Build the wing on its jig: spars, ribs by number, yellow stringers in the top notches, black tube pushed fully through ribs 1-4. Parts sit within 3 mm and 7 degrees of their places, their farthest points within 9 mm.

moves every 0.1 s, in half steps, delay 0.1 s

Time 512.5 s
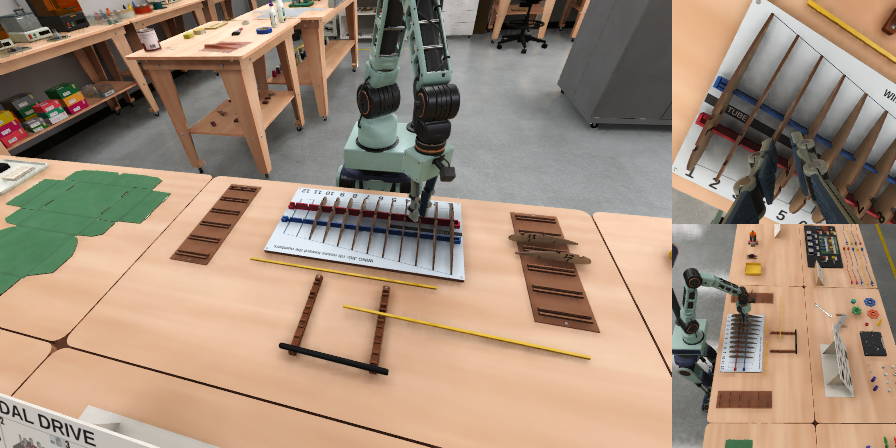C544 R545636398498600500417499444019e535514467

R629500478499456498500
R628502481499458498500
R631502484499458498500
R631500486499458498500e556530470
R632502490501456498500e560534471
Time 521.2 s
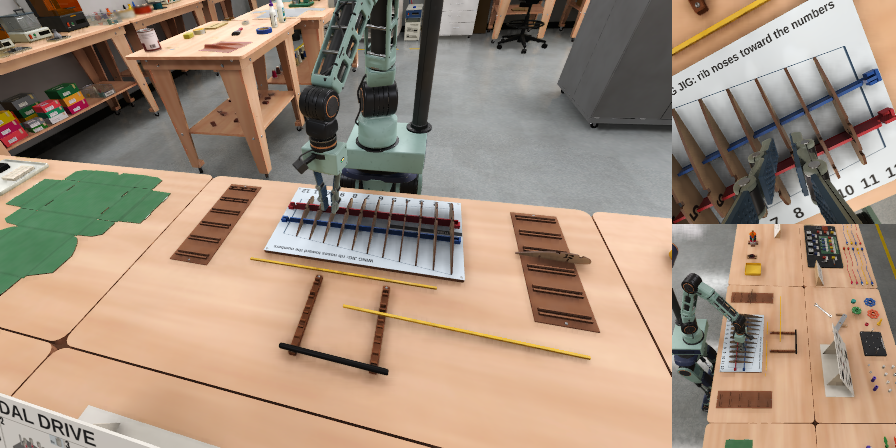C544 R487638412499600501411499546019e523512470

R620500446499538498500
R620500448499538498500e545510481
R623502449499538498500
R623502451500538500500
R624500453498538501500
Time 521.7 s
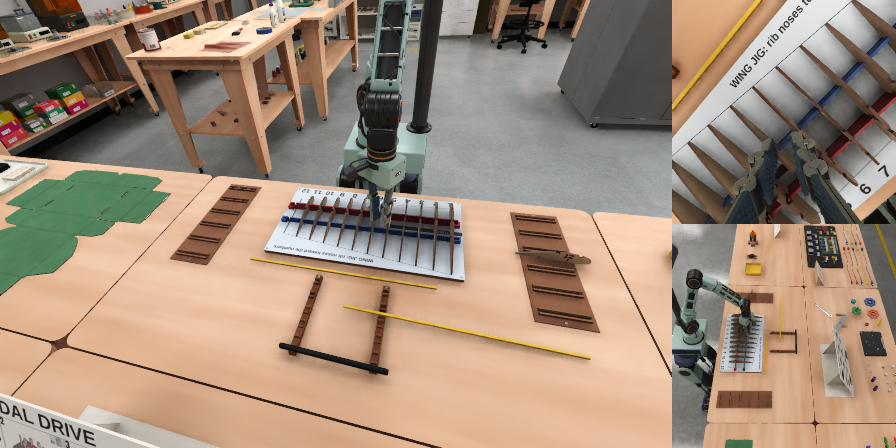C544 R520638398499600501432499574019e534514465

R622500455498538499500
R623500457498538499500
R623502457499538498500
R626502460499538498500
R627502462499538498500
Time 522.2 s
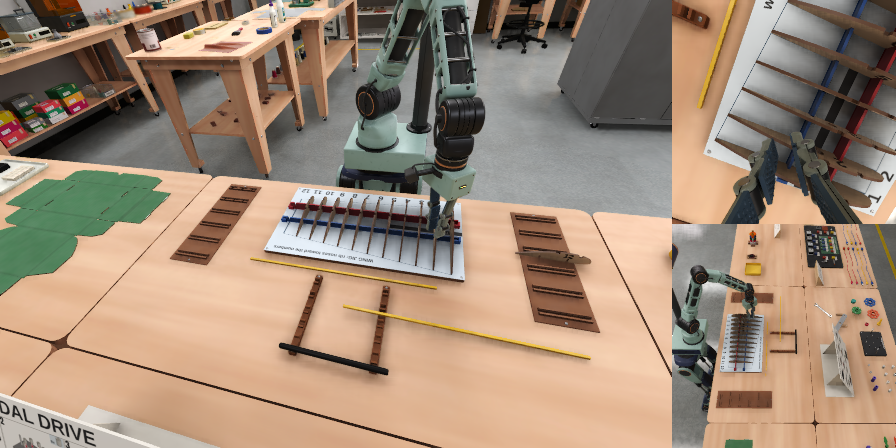C544 R554638385499600501462499593019e549520458

R627500462498538499500e572540482
R627500464498538499500
R628502468499538498500
R626502469499538498500
R626502469498536501500
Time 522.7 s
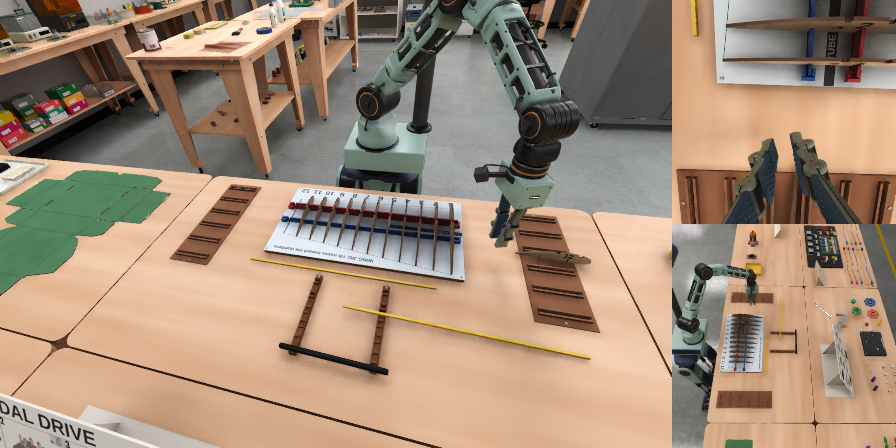C544 R589638376499600501497499600019e568532452

R622502474498534501500
R607502480499530498500
R571500486499522498500
R537500492499512498500
R515498496
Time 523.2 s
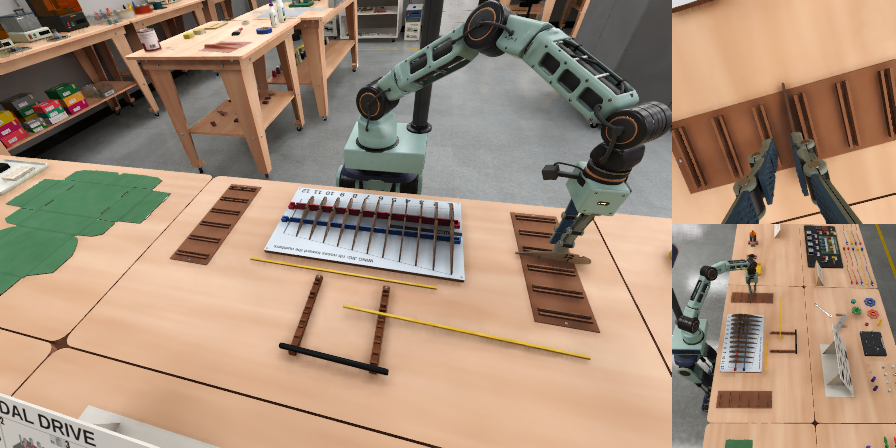C544 R618638370498600501526500597019e582548446

hold
hold
hold
hold
R503510510500502500494
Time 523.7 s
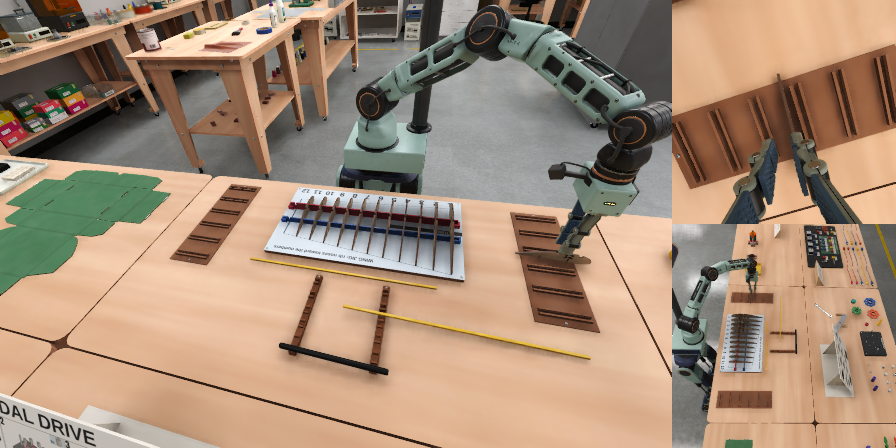C544 R620638369499600500528500596019e582550446

R504522522
R503540520
R502554508
R500550500
R500532500500502500487
